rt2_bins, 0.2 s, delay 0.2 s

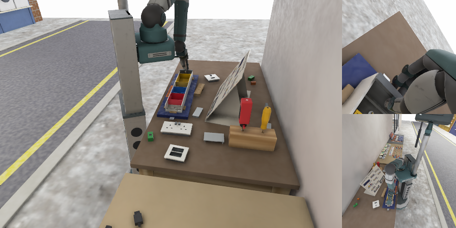R 329 309 67, 18 -7 -98, 47 88 2, 9, tips 15 34 124, 23 58 126, 6 58 125. Base. Camera -164 -1141 688, 21 81 -54, 96 -27 -3

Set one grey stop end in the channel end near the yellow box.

0 127 128 128 128 128 128 255 128 126 128 128 128 128 128 129 128 128 128 128
